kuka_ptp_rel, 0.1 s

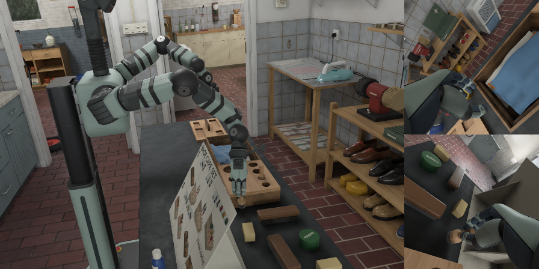R joints 111 20 17 76 67 -21 63, 492 -426 100, -1 1 -100, -34 -94 -1, 6, tips 13 29 104, 17 46 105, 3 50 106, -10 42 102. L joints 120 21 50 94 51 -2 -20, 555 130 182, -21 1 -98, -98 4 21, 36, tips 13 -15 105, 18 -63 105, 4 -64 105, -11 -64 102. Torso joints 768. Base. Camera 227 -1350 728, 14 91 -39, 98 -19 -8

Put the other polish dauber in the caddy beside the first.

R: PTP_REL {A1 1.11, A2 0.08, A3 -0.03, A4 1.05, A5 0.27, A6 0.31, A7 -0.17}
R: GRIP(0.0)
L: GRIP(36.3)
